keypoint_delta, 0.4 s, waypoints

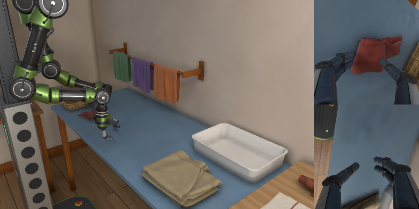R -250 690 1304, 27 85 44, 43 -52 74, 34, tips 0 -26 146, 12 25 146, -12 25 146. L -439 758 1746, -25 94 24, -67 -35 66, 61, tips 0 40 146, 12 -38 147, -12 -39 147. Base. Camera 811, -1 38 93, 100 3 0

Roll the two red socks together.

R500500500499503497503498503t500500500i500500500m500500500 L503529492500493507483496517t500494499i500504500m500504500 B500500500
